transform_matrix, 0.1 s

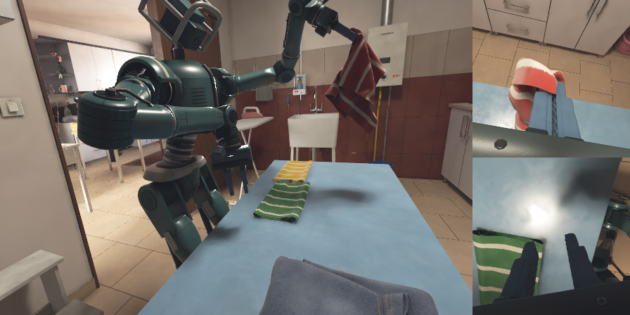R 312 -193 910, 13 1 -99, -93 -35 -13, 31. L 598 151 1328, 79 0 -62, -1 -100 -1, 2. Base. Camera 574 -763 1172, -40 88 -25, 91 40 -8
right matrix: 0.345 -0.929 0.133 0.312 -0.938 -0.346 0.010 -0.193 0.037 -0.128 -0.991 0.910; gripper: 0.031
left matrix: 0.616 -0.006 0.788 0.598 -0.008 -1.000 -0.001 0.151 0.787 -0.005 -0.616 1.328; gripper: 0.002
base: 0.000 0.000 0.000

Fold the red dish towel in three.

left matrix: 0.616 -0.006 0.788 0.598 -0.008 -1.000 -0.001 0.151 0.788 -0.006 -0.616 1.328; gripper: 0.001
